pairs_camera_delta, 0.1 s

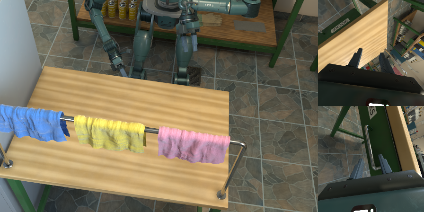R -170 -138 1984, 46 89 -6, -1 -7 -100, 43. L 147 -266 1734, 14 97 19, 67 5 -74, 49. Base. Camera 2210, 7 -61 -79

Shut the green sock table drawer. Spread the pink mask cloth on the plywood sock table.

R: position x=-5 y=-9 z=+0 rotation rx=+0.0 ry=+0.0 rz=+0.0 | L: position x=-8 y=+8 z=-10 rotation rx=-2.9 ry=+6.8 rz=+0.2
